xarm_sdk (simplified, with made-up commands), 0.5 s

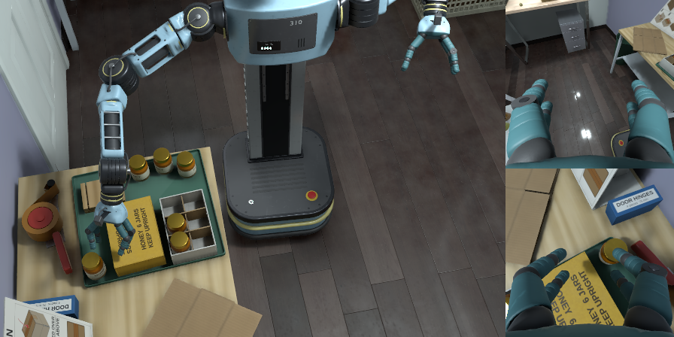R 618 -536 911, 54 -20 -82, -34 -94 0, 63, tips 19 -39 131, 19 39 131, -19 40 131, -19 -40 131. L 330 367 1185, 80 -18 -57, -25 -97 -4, 112, tips 19 66 131, 19 -66 131, -19 -66 131, -19 66 131. Base. Camera 1488 -185 2547, -55 3 -84, 10 99 -3
right.set_servo_cartesian([617.5, -536.2, 911.2, 179.8, -34.7, -19.8])
right.set_gripper_position(477)
right.move_thumb(19.0, -39.5, 130.7)
right.move_index(18.6, 39.4, 131.1)
right.move_middle(-18.6, 40.2, 131.1)
right.move_ring(-18.6, -39.7, 130.8)
left.set_servo_cartesian([329.9, 367.2, 1184.8, -175.7, -55.0, -18.2])
left.set_gripper_position(850)
left.move_thumb(18.6, 66.1, 131.0)
left.move_index(18.6, -66.2, 131.0)
left.move_middle(-18.6, -66.2, 131.0)
left.move_ring(-18.6, 66.2, 131.0)
base.move(0.0, 0.0, 0.0)

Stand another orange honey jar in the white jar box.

right.set_servo_cartesian([643.7, -604.9, 908.2, 179.8, -36.1, -36.1])
right.set_gripper_position(481)
right.move_thumb(18.9, -39.7, 130.5)
right.move_index(18.6, 40.2, 130.6)
right.move_middle(-18.6, 41.2, 131.0)
right.move_ring(-18.6, -40.1, 130.8)
left.set_servo_cartesian([330.0, 367.3, 1184.7, -175.7, -55.1, -18.2])
